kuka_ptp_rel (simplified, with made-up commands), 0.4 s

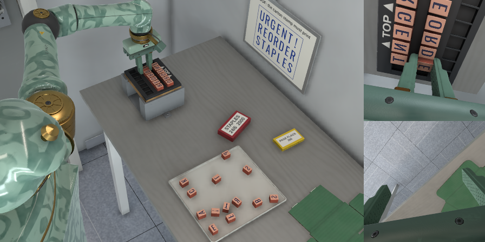R joints 122 48 -101 107 -110 112 -159, 467 -228 263, 0 0 -100, 0 100 0, 110. L joints 90 111 -95 83 123 -90 120, 228 703 107, 2 -1 -100, -84 -54 -1, 21. Torso joints 290. Base. Camera 365 -373 1066, -1 66 -75, 100 2 0

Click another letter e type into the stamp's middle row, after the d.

R: PTP_REL {A1 0.02, A2 0.00, A3 0.00, A4 -0.04, A5 0.01, A6 0.02, A7 -0.05}
L: PTP_REL {A1 2.31, A2 0.09, A3 -0.98, A4 0.10, A5 -0.50, A6 -1.34, A7 0.76}
L: GRIP(0.0)
